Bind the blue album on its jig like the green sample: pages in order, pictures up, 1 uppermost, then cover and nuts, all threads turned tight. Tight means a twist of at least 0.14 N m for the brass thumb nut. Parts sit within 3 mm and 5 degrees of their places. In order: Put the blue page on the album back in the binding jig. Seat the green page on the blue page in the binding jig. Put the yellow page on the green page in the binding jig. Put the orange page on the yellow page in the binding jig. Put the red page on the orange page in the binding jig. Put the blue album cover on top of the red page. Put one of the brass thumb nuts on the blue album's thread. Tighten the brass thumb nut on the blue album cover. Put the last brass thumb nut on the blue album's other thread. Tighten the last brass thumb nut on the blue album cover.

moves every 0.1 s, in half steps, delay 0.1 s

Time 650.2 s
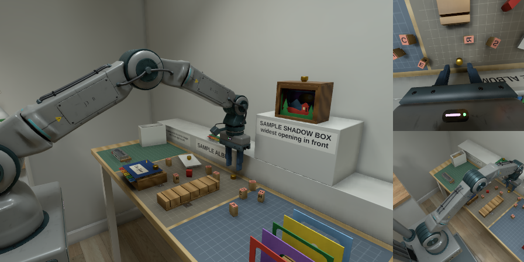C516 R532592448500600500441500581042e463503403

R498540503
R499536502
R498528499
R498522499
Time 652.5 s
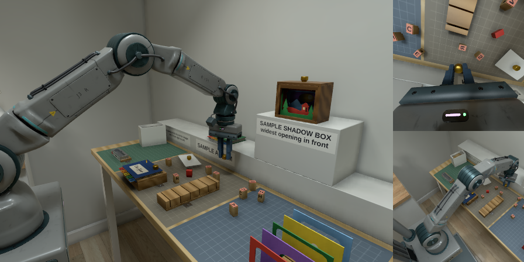C516 R522582451500600500412500548020e458494401

R402496516500380500500
R402498516500380500500
R402498516500378500500
R401498518500378500500
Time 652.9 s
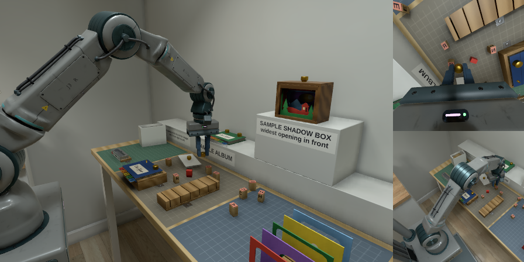C516 R502581454501600500406501465020e451483395

R402498516500380500500
R402496516500380500500
R402498516500378500500
R404498517500378500500
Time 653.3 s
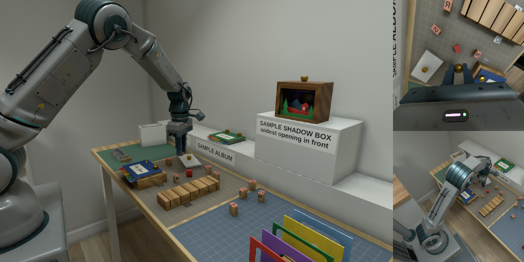C516 R481581458501600500466500406020e447478391

R405498515500380500500
R404498517502380501500
R405500515502382501500
R412504515500390500500
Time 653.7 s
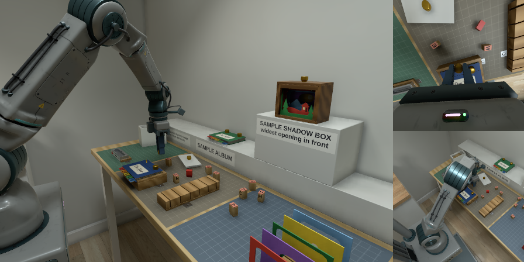C516 R462581461500600500550500413020e445475389

R432504513500416500500
R455504508499444502500
R477502503501472503500
hold
